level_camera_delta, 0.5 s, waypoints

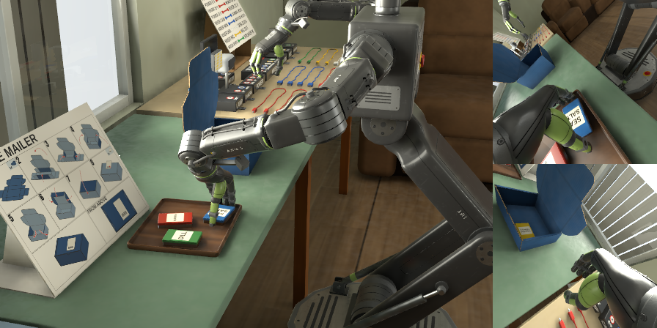R 69 541 2151, 1 100 1, -95 1 -31, 40, tips 15 19 124, 21 74 125, 4 74 125, -12 75 122, -28 77 109. L -65 703 1455, 0 100 0, -34 -1 -94, 93, tips 15 7 124, 21 -101 126, 4 -101 125, -13 -101 121, -28 -101 104. Base. Camera 727, 0 37 93, 100 1 0

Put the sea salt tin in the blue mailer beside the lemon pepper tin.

R500500500500500500501t500500500i500500500m499500500r500500500l500500500 L499502500500500500476t500487500i500512500m500512500r500512500l500509504 B500500500
